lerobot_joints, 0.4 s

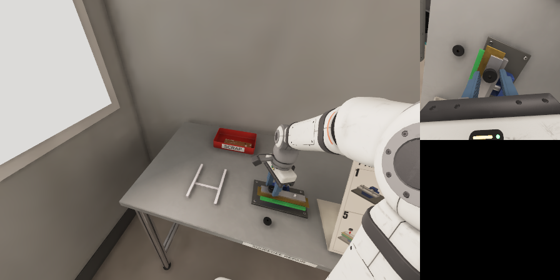R joints -6 3 125 0 52 -109, 429 38 87, -1 0 -100, 91 41 -1, 36. Torso joints 395. Camera 8 170 590, 78 18 -60, 23 -97 0
{"j1.pos": -5.8, "j2.pos": 3.3, "j3.pos": 125.3, "j4.pos": 0.3, "j5.pos": 52.0, "j6.pos": -108.8, "grip.pos": 33, "t1.pos": 394.6}

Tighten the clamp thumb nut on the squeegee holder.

{"j1.pos": -5.8, "j2.pos": 3.1, "j3.pos": 125.5, "j4.pos": 0.2, "j5.pos": 51.7, "j6.pos": -141.5, "grip.pos": 33, "t1.pos": 394.5}
